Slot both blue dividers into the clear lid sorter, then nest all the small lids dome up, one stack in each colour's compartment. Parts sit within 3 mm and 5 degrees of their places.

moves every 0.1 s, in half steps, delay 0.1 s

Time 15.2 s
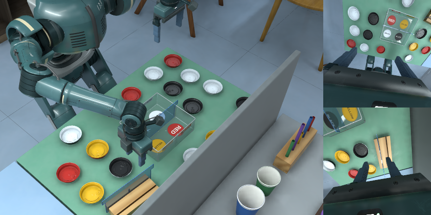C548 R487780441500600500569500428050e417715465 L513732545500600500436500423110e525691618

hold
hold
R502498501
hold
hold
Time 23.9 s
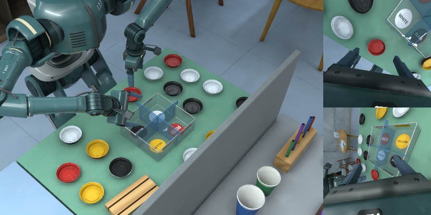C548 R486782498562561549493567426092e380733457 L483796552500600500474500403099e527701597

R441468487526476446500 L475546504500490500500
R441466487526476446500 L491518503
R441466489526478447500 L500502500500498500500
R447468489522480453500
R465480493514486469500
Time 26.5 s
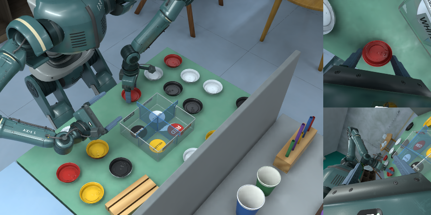C548 R466771494565500576554571454092e359750463 L479820552500600499482499402083e525714581

L507426479491490522500
L514430465481482538500
L519440456476480547500
L518452453475480549500
L516458451475478551500
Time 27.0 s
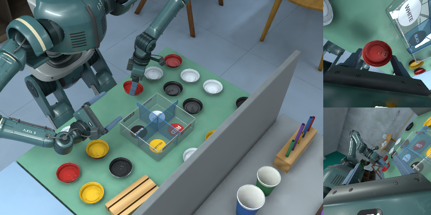C548 R466771494565500576554571454092e359750463 L482802545473595484496482402083e534711603

L518458451475478551500
L522456453475478551500
L522456453475478551500
L522454453475478551500
R506500502501500503500 L524452453473478550500
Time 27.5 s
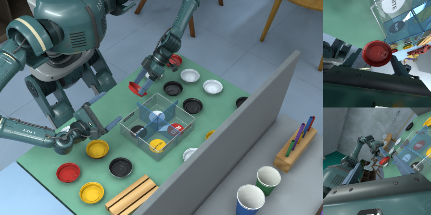C548 R466771494565500576554571454092e359750463 L487791532441568456528466410083e541731624

R530500516511500512500 L524452453473478550500
R563500533522500524500e552510482 L526452454475478551500
R593500550532500536500e584514475 L528450454475478551500
R609500559536500544500 L530450455475478551500
R601500557535500541500 L528454459476480547500
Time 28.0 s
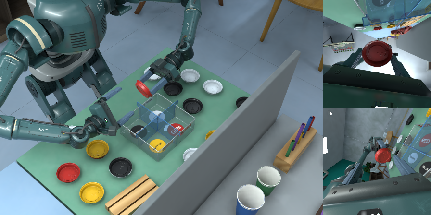C548 R480771502565500576538587468092e369752460 L494778521431525432560466427083e540751631

R580500543529500533500 L525460464480482542500e485558495
R547500524516500520500 L513476479487488525500
L504490493
R500500500
hold
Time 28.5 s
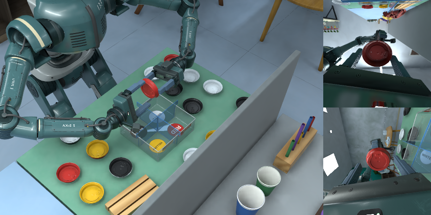C548 R494771509564500577519597483092e387754457 L499771515436500424574474438083e537763631

R501500503
R506502513501502498500
R513504523
R518506533503502499500
R519504532503502499500
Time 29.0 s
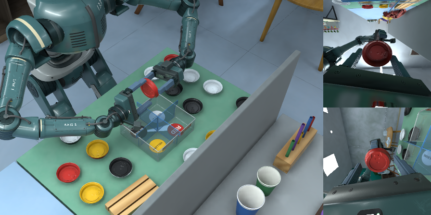C548 R496771513565499576520597483092e388755457 L498771515435500424574474438083e537763631

R512504521
R505502510500502500500
R501500503
hold
hold
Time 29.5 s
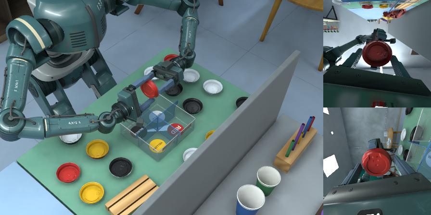C548 R498772517566499575520597484092e391758458 L498771515435500424574474438083e537763631

R500500500500500500489
hold
hold
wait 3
L500500500500500500512
hold
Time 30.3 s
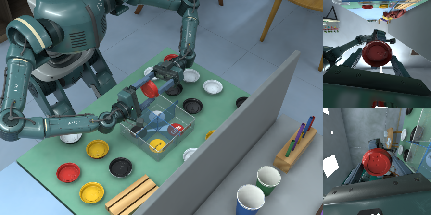C548 R498772517566499575520597484083e391757458 L498771515435500424574474438083e537763631

hold
hold
R498504493493498502500 L511502512
R497512482482494509500 L528504537503502497500
R504522480469492517500 L534516564509506486504
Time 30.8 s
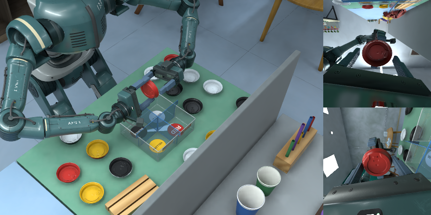C548 R498772516566500575520596483083e391757458 L499771515435500424574474437095e537763632

R523532489456488524500 L522532585520512471500
R535536497449486527500 L507548595528516459500
R539536498446486529500e589388512 L499552592535518452500
R537536495446488531500e595390525 L496556589535520451500
R538534494446488529500e596396540 L496554587535520452500
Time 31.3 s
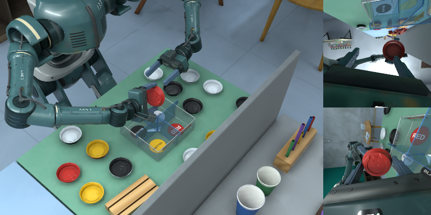C548 R504781513554541574505586449083e404736457 L503780536432532434559469425099e536750647

R538532494446486529500e598408553 L496554587535520452500
R536534493446486529500e599416569 L498554590535520452500
R536532493446488529500e598430579 L500550590535520451500
R534530492447488527500e596448586 L500550589535518452500
R535528490446486529500e590478585 L500548589533518452500
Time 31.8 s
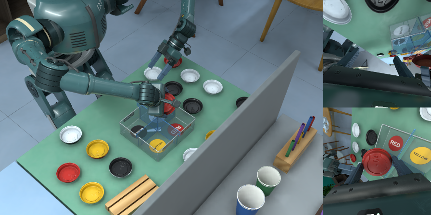C548 R513790511530582549495552415083e430713472 L502794559447575462532476408099e534741654

R535528490446486529500e584508576 L502548591535520452500
R533526490449488527500e576528569 L503544585532520454500
R530524491454488525500e570532574 L505538575528516459500
R523516493465492518500e552528559 L503526554521512469500
R511508497482496509500e523514531 L501512528511506485500
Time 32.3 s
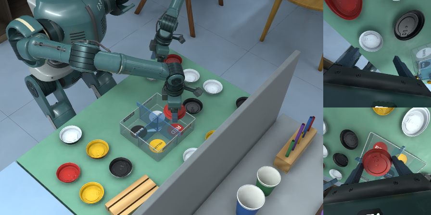C548 R522797508504600508499508400083e451715492 L503806582480598493511495401099e533739657

hold
hold
hold
R501510503 L501506498500500500497
R502522501e503522492 L501510498
